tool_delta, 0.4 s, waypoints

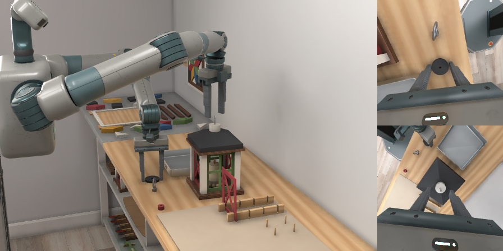R 90 616 2019, 0 100 0, 70 0 71, 61. L -148 904 2094, 0 100 0, -99 0 -17, 60. Base. Camera 918, 0 31 95, 100 1 0

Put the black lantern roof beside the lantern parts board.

R500501549 L500500501500500500517 B500500500
